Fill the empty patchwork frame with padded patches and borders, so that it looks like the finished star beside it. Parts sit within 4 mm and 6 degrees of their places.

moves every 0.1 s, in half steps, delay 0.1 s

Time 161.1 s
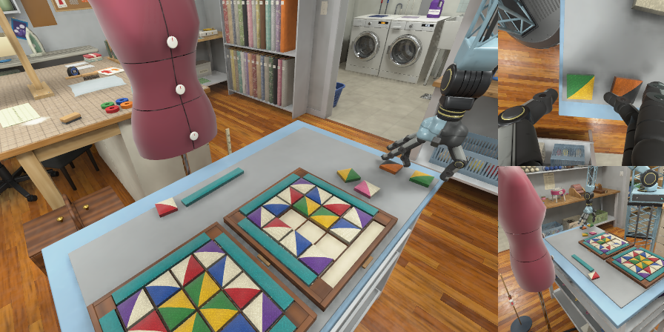C537 R634627407500600500430500572085t500445676i530617664m500553678r470625657e626447377

Ri500505496
hold
Ri500505496
Ri500505496
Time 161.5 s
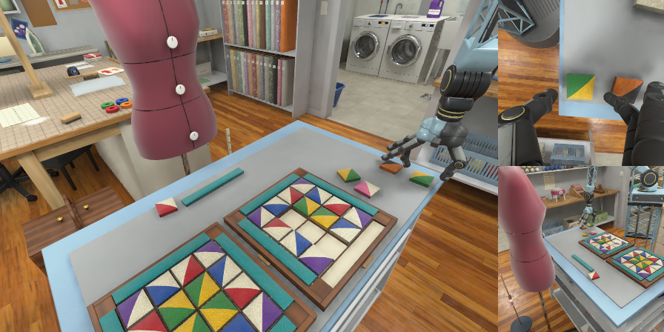C537 R634628407500600500430500572085t500445676i530619662m500553678r470625657e626447377

Ri500505496
hold
hold
R500506498t500503500m500497500
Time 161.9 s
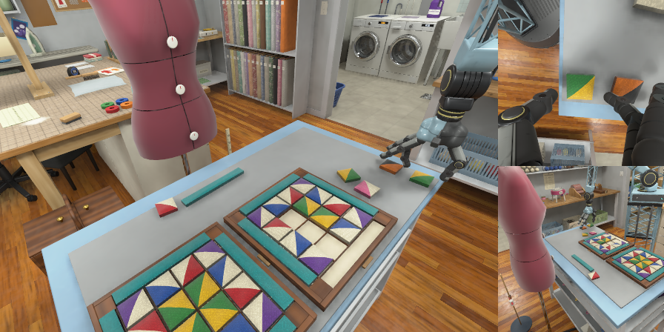C537 R634628407500600500430500572085t500445676i530624658m500553678r470625657e626447377

R501514496500500498500t500507500m500493500
R501522496t500510500m500490500
R500524498t500512500m500489500
R500518500t500512500m500488500
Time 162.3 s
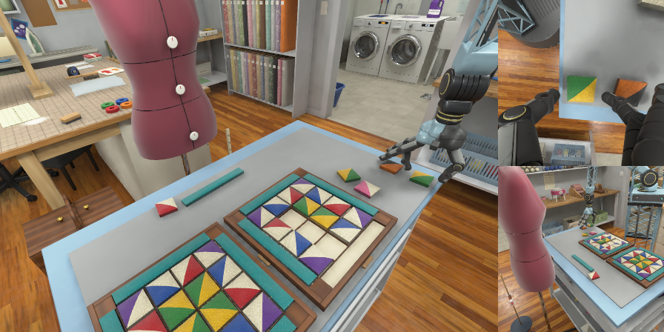C537 R634630406501600500430501572074t500450676i530625657m500547678r470625657e625449379

R500510500t500512500m500488500
Rt500512500m500488500
Rt500504500m500499500
Rt500502499i500496503m500495499r500497503
